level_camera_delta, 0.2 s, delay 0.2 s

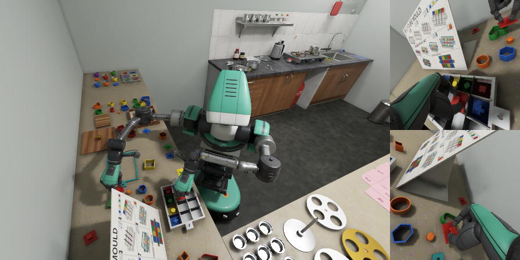R -319 780 468, 0 100 2, -15 2 -99, 9, tips 15 30 124, 15 62 126, 7 44 66, -10 42 59, -21 40 54. L -19 797 464, -1 100 0, 44 1 90, 8, tips 15 -31 124, 15 -63 125, 6 -45 62, -10 -42 56, -22 -41 51. Base. Camera 854, 4 64 77, 100 -7 0

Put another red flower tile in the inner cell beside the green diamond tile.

R500500500500500500491t501504499i501495499m500500499r500500499l500500500 L500509500500501500492t501487496i502511497m500500500r500500500l501500500 B500500500
